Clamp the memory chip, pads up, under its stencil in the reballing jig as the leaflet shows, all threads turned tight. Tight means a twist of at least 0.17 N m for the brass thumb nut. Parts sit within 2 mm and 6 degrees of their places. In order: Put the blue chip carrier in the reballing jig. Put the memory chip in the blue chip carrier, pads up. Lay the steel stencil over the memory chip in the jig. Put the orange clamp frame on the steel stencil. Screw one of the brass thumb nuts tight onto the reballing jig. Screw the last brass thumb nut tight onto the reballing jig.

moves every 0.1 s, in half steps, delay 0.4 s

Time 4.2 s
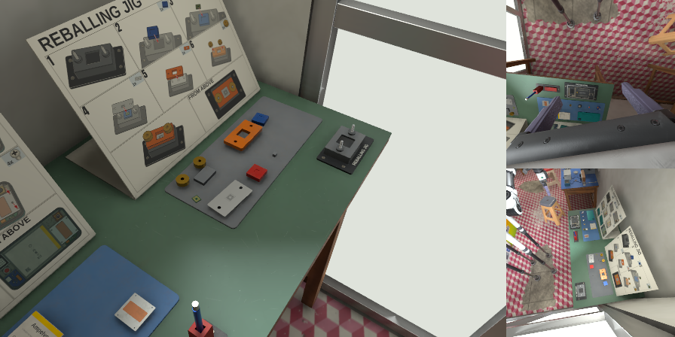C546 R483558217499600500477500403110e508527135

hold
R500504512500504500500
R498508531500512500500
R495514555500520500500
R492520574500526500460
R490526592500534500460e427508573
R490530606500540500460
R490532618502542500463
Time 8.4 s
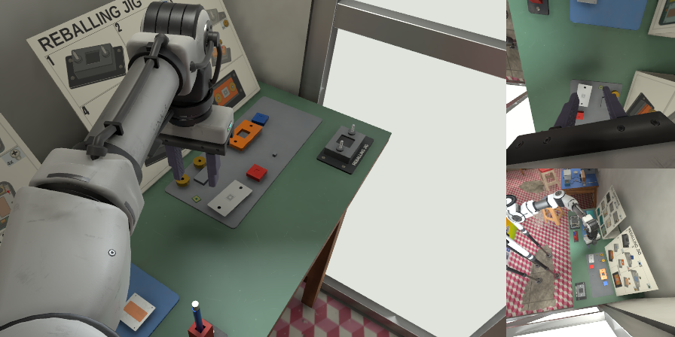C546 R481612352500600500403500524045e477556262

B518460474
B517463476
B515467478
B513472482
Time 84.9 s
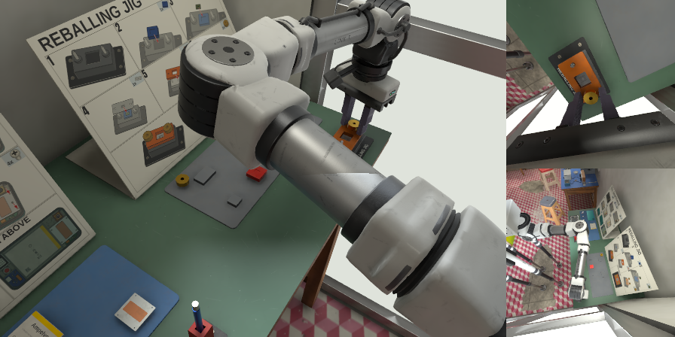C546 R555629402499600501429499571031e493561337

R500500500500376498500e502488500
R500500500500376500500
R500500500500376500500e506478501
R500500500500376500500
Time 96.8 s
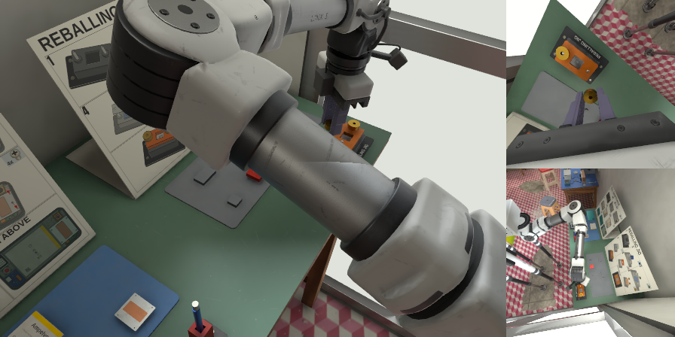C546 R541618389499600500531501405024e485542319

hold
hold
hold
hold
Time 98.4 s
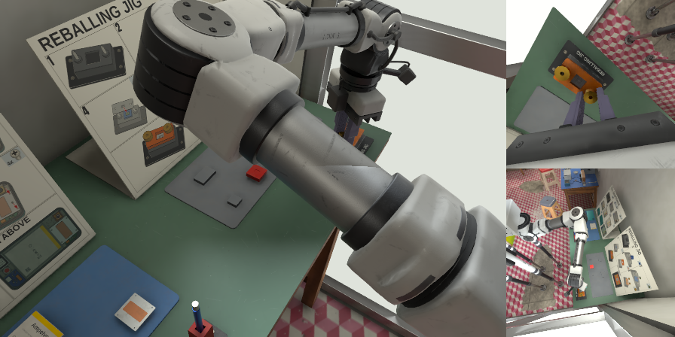C546 R547627390499600500535501406024e487547326

hold
R500504500500548500500e498506500
R500504500500598500500e496514501
R500504500500622500500
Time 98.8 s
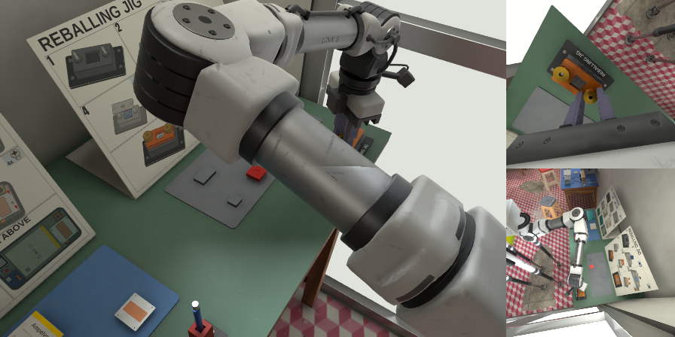C546 R547628390499600500535501406024e487548326

R500504500500624500500e494518499
R500504500500626500500
R500504500500626500500e496518501
R500504500500626500500
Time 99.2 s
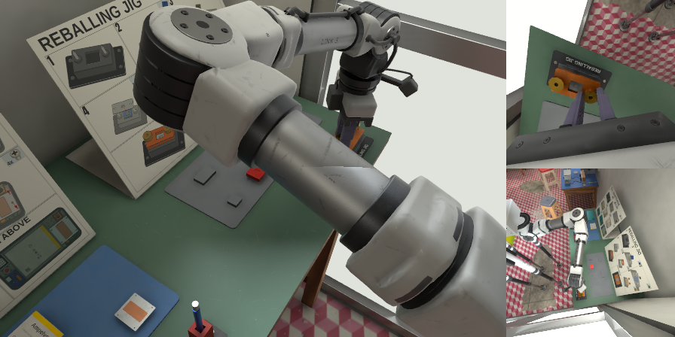C546 R547628390499600500492500400024e487549326

R500504500500626500500e496516501
R500504500500626500500
R500504500500626502500e498516502
R500504500500626502500e496514499
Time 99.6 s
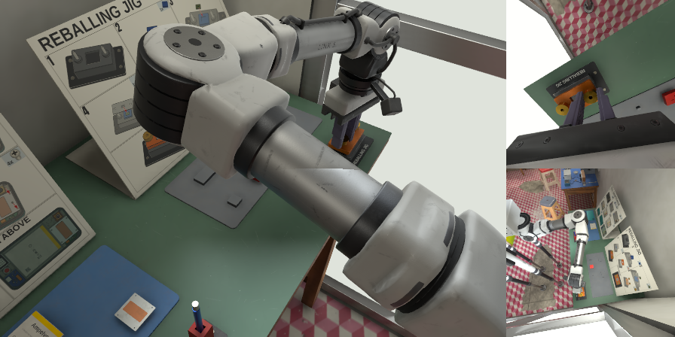C546 R547628390499600500417500444024e486553326

R500504500500626500500
R500504500500626500500e498512500
R500504500500618500510
R500504500500578500507
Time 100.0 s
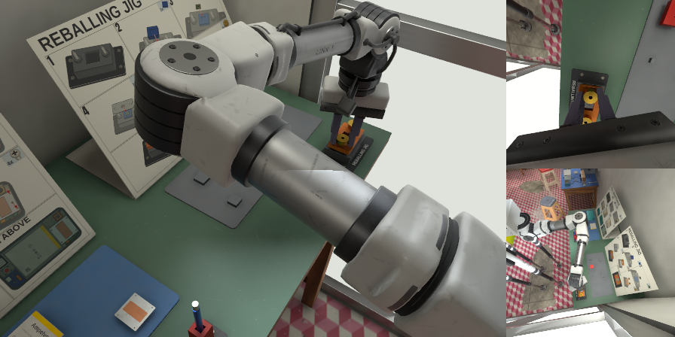C546 R547628390499600500404499529024e485556326

R500504500500526500500
R500504500500460500500e500492498
R500504500500406500500
R500500500500380500500e502484500
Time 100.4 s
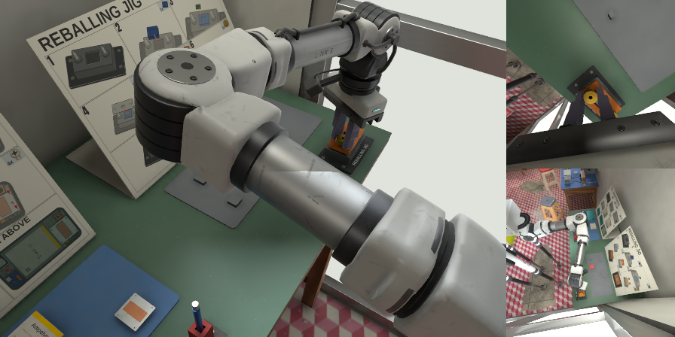C546 R547628390499600500458499591024e484559326

R500498500500376500500
R500498500500376500500e504484501
R500500500500376500500
R500500500500376500500e502484498
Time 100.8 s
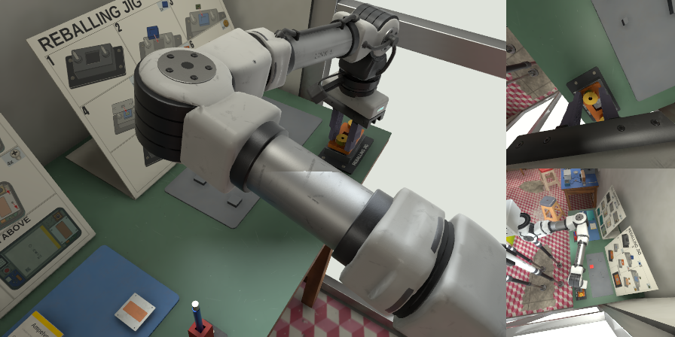C546 R547629390499600501428499569031e484559326

R500500500500376500500
R500500500500376500500e504480499
R500500500502376500500
R500500500502376500500e504478497
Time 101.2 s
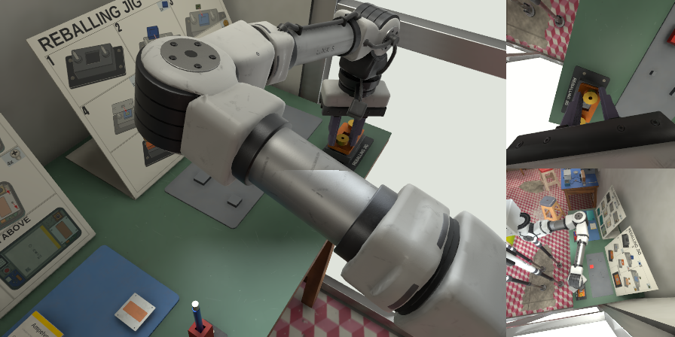C546 R547629390499600500401499487031e485556326

R500500500500376498500
R500500502500376498500e506478499
R500500500500384500487
R500500500500422500500
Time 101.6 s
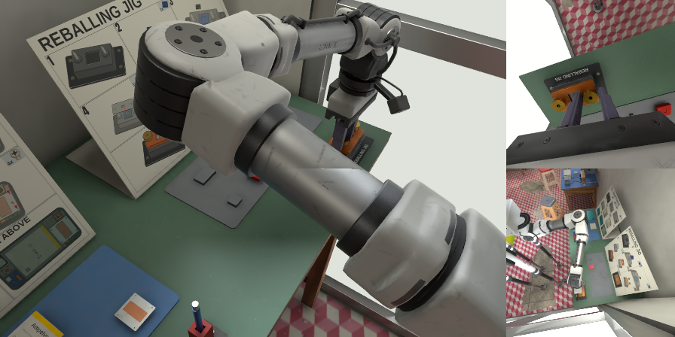C546 R547629390499600501448500415031e486552326

R500500500500474500500
R500500500500542500500e498506500
R500500500500594500500
R500500500500620500500e494518499
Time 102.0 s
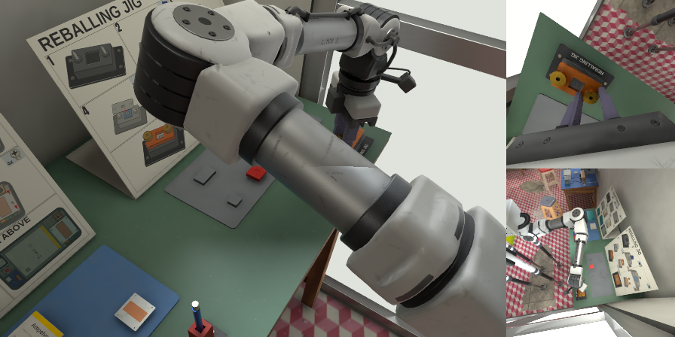C546 R546629390499600501528501404031e487548326

R500500500500624500500
R500500500500624500500e496516501
R500500500500624500490
R500500500500624500500e496512499
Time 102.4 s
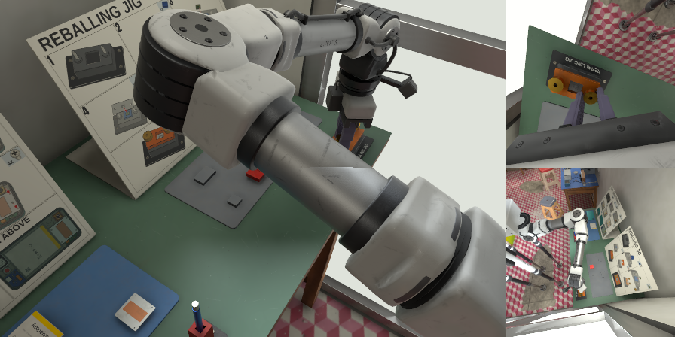C546 R547629390499600501491500400024e487550326

R500500500500624500500
R500500500500624502500e498516502
R500500500500626502500e498516502
R500500500500626502500e498510500
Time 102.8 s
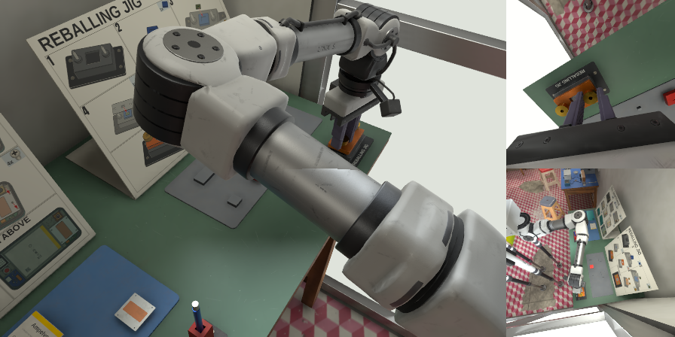C546 R547629390499600501417500444024e486553326

R500500500500624502500
R500500500500624502500e498510500
R500500500500616500510
R500500500500578500506e500502500
